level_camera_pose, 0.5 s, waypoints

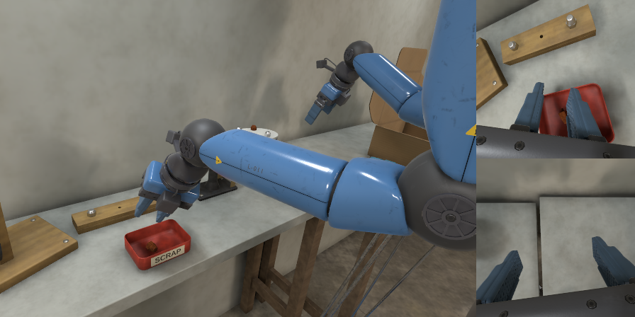R 287 238 966, -20 88 44, 68 -20 71, 94. L -139 354 513, -47 82 33, 88 39 26, 33. Camera 431, 4 40 92, 99 -10 0
R572560492480588544568480571094 L465589378453582533588539526033

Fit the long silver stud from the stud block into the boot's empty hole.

R572559492 L460590392473594519591531474033
